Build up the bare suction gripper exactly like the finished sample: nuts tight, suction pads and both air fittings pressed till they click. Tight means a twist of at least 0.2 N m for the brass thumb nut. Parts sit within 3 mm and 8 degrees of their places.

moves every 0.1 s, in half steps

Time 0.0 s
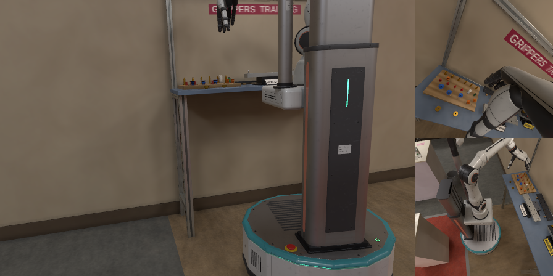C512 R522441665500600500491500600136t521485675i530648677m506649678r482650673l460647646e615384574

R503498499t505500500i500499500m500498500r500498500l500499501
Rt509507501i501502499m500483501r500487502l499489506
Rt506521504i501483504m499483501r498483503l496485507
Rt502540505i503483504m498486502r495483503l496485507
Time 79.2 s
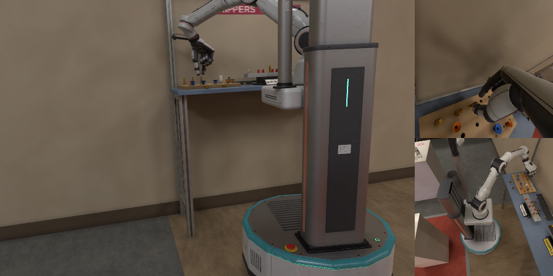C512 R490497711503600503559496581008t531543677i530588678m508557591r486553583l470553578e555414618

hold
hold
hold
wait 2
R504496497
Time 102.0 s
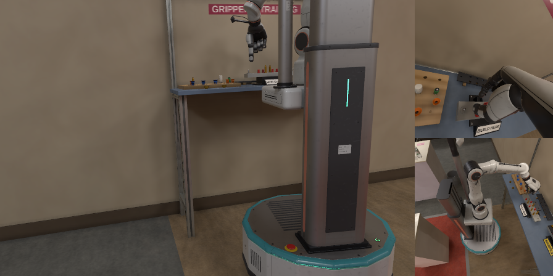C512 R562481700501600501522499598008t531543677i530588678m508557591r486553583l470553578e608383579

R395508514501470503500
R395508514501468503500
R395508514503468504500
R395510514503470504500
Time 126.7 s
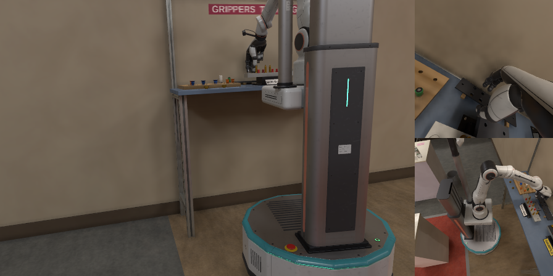C512 R569496726499600502485498599065t521545676i530633678m505630679r486553584l470553578e603387603

R511488508498532499500
R508492518498530499500
R506518519498524499500m500501500
R504544514498516499500
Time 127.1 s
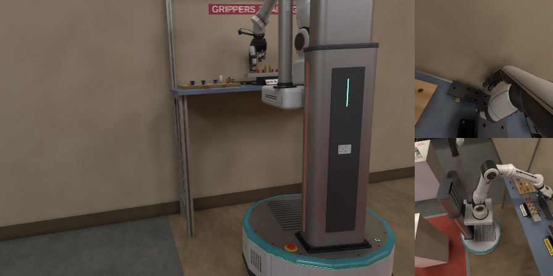C512 R571496729499600501506499600067t521545677i530633678m505632678r486553584l470553578e601388606

R503552506
R502538501
R500518500m501502500
R500506500m502503500
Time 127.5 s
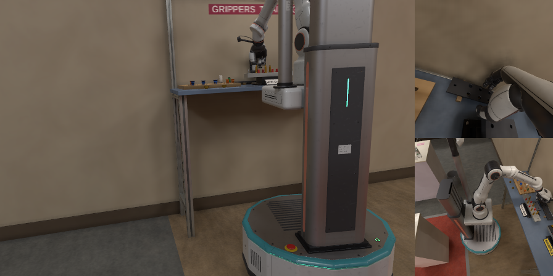C512 R571505730500600500510500600066t521545677i530633678m505632678r486553584l470553578e599390610

hold
Rm502504499
Rt500512499i500491500m501502499
Rt505533489m500501499
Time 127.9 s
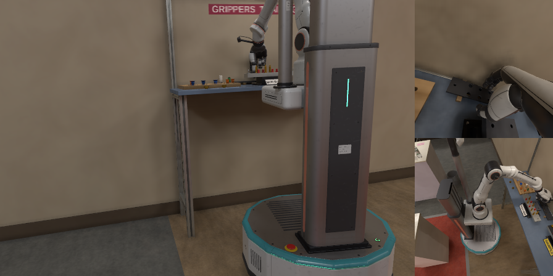C512 R571505730499600501510499599059t521550676i530628678m506633678r486553584l470553578e599390610

Rt506537484m499500500
Rt507535481m500490500
Rt507531477m500486500
Rt507528474
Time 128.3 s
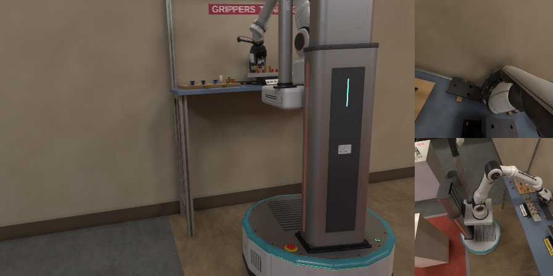C512 R571505731500600501510499600005t530596652i530624678m506622678r486553584l470553578e599390610

Rt507525472
Rt506518477
hold
Rt502506493
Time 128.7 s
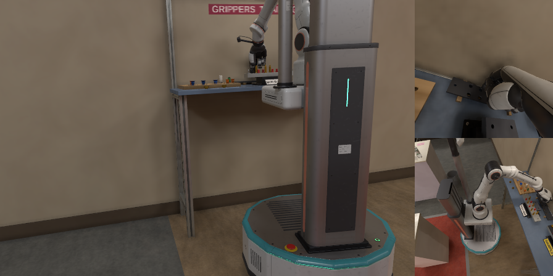C512 R571505731500600500509500600000t536615631i530627678m506619678r486553584l470553578e599390610

Rt501505496
Rt501504498
hold
Rt501503498m500489500
Rm499492503
Rm499484497
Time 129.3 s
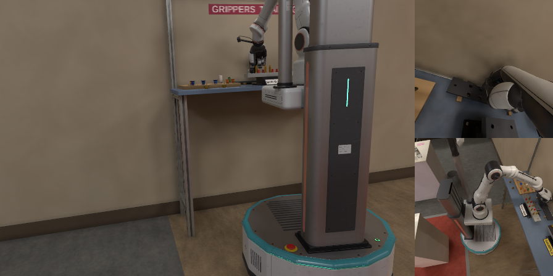C512 R571505731500600500509500600000t536616633i530628677m506611678r486553584l470553578e599390610

Rt500503497m499484496
Rm500484496
Rm501486496
Rm501487496
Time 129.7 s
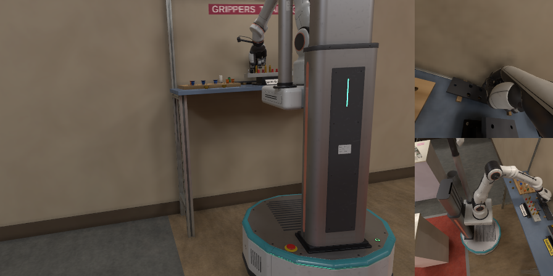C512 R571505731500600500509500600000t536616633i530628677m505593674r486553584l470553578e599390610

Rm501487495
Rt501502498m501488496
Rm501489496
Rm500489496
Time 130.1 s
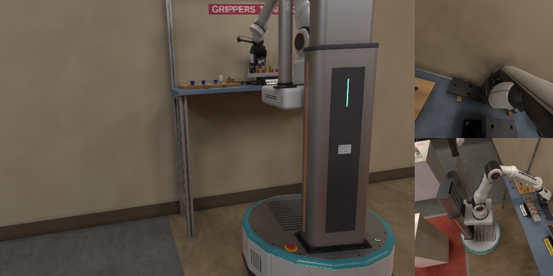C512 R571505731500600500509500600000t536616633i530628677m507577669r486553584l470553578e599390610

Rt501503494m500489496
Rt501503490m500489495
Rm501491496
Rt501504493
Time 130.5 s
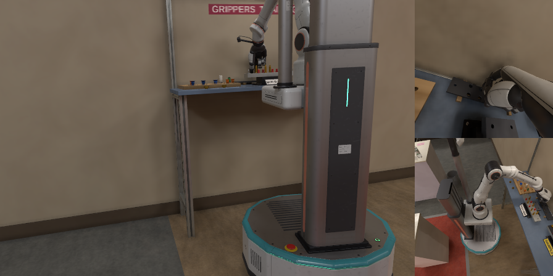C512 R571505731500600500509500600000t537614631i530628677m507563663r486553584l470553578e599390610

Rt501504494
Rt501504494
hold
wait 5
R502506496
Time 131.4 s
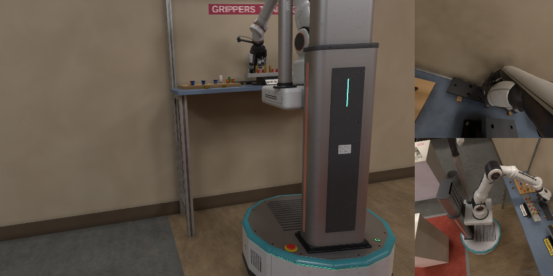C512 R571505731500600500509500600000t537614631i530628677m507561662r486553584l470553578e599390610

R501514494
R501518494498500499500
R502514496
R501508498
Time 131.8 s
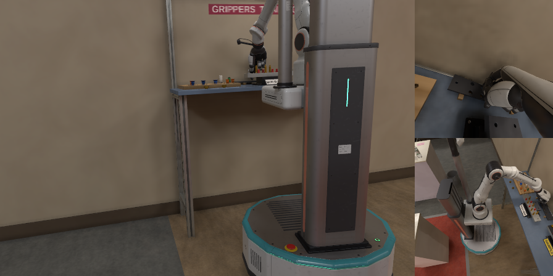C512 R571509730500600500509500600000t537614631i530628677m507561662r486553584l470553578e599391612

hold
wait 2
R501500498
R504504497
R504506497
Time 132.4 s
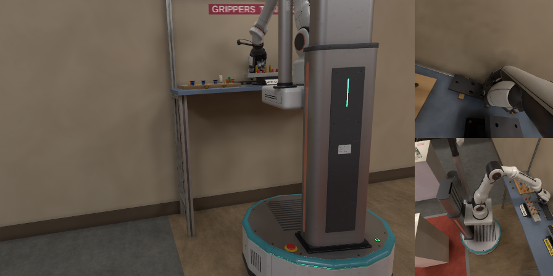C512 R571509730500600500509500600000t537614631i530628677m507561662r486553584l470553578e599391612

R501506498
R501506498i499494501
R501498498i499491502
Ri499489502
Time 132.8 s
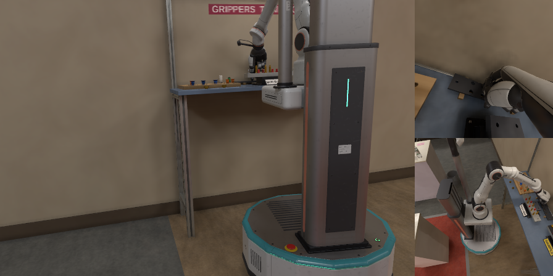C512 R571510730500600500509500600000t537614632i530627678m507561662r486553584l470553578e599391612

Ri499488501
Ri499488501
Ri499487500
Rt501506492i499491500
R502498496i500494500
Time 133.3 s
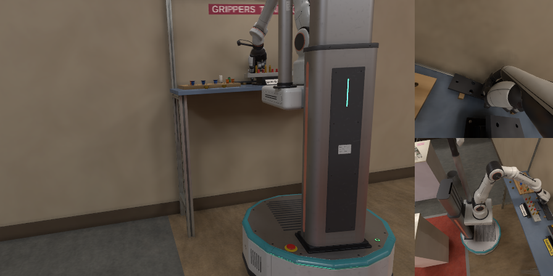C512 R571510730500600500509500600000t537613633i530624678m507561662r486553584l470553578e599391612

R498498490i500498500
R492498485i500498500
R489496483i500498501
R489498483i499495501
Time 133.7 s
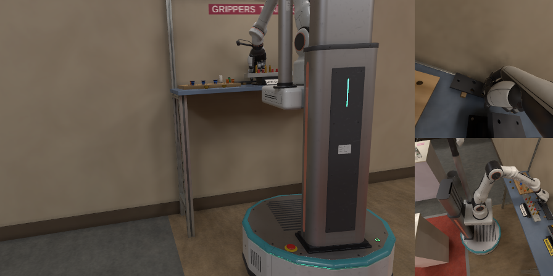C512 R569510728500600500509500600000t537614631i530628678m507561662r486553584l470553578e598390611

R492498482i499491501
R492498482i499486501
R492498482i499484500
R490500481500500500500i499483500
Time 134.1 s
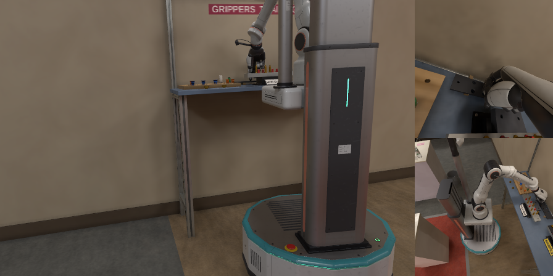C512 R567510724500600500510500600000t537613632i530626678m507561662r486553584l470553578e598389608

R490500481i499484500
R492500485
R496498491i499488501
Ri500492501
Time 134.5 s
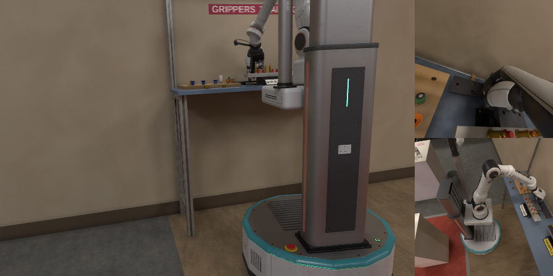C512 R566510721500600500510500600000t537613632i530623678m507561662r486553584l470553578e598389607

Ri500492502
Ri500492502
R503496499i500492501
R503480499i500493500
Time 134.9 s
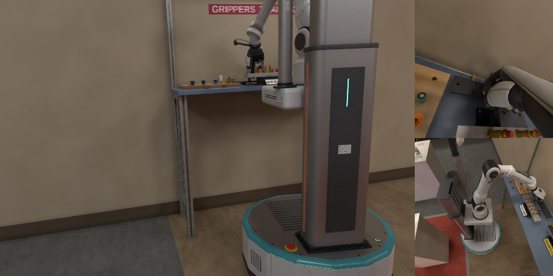C512 R565510721500600500510500600000t538613632i530626679m507561662r486553584l470553578e598389607

R501466498500498500500i499494500
R501464503502488501500i499497500
R502474508502476501500
R505484512502470501500i500497500
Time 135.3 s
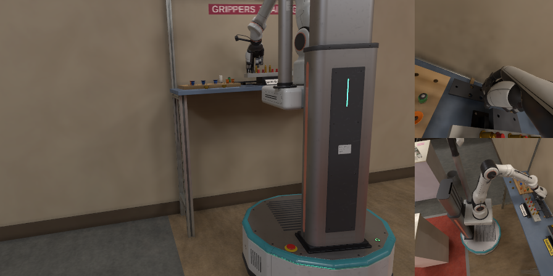C512 R565503722500600501501499600000t538614631i530628678m507561662r486553584l470553578e600388604

R505492512502468501500
R506496510502470501500
R504498509502472501500
R505506507502478501500
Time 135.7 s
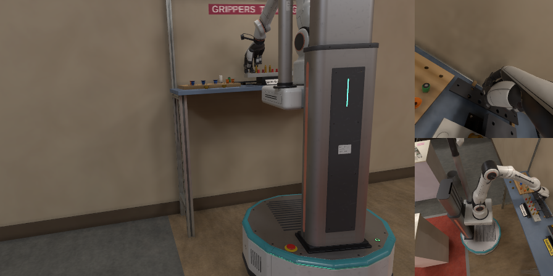C512 R566503725501600502478499597000t538614631i530628677m507561662r486553584l470553578e602388605

R504516505501486503500
R504516502501494503500
hold
R501500498
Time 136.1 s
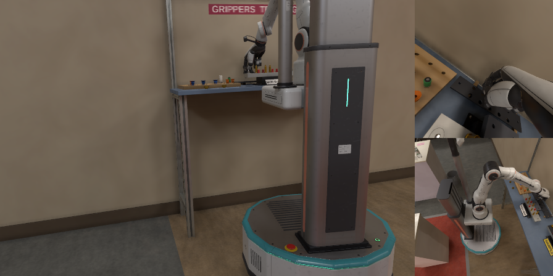C512 R566505726500600502471498596000t538614631i530628677m507561662r486553584l470553578e602389608

hold
Rt502501499i499504501m500506506
Rt495483518m500513509
Rt493474527m499513508
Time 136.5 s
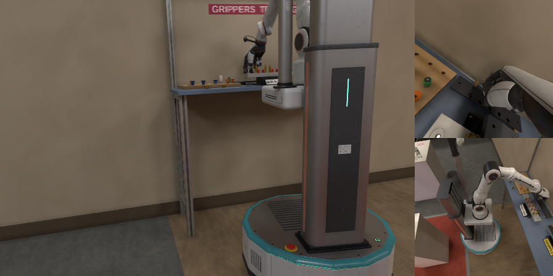C512 R566505726499600502471498596000t536607640i530632678m507570669r486553584l470553578e602389608

Rt493474526m499514508
Rt493475519m499514507
Rt494477513m500514506
Rt494475512m500512503
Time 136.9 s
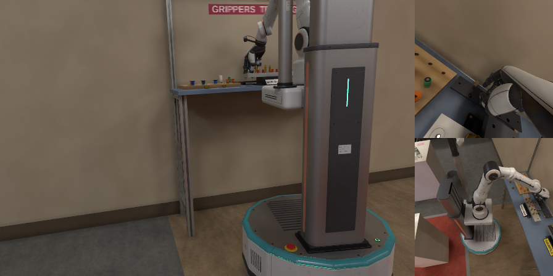C512 R566505726499600502471498596014t527575666i529632678m506587677r486553584l470553578e602389608

Rt493466513m500511502
Rt495474509m500511501
Rm500511501
Rm500512501
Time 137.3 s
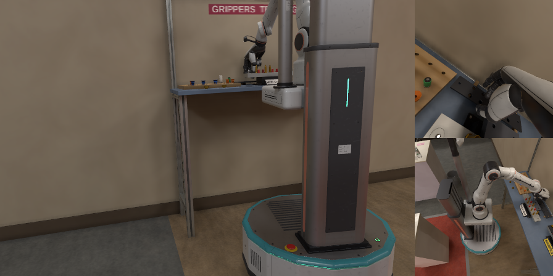C512 R566505726499600502471498596050t522546677i529632678m506601679r486553584l470553578e602389608

Rm500512501
Rm500512501
Rm499507499
Rm499512500
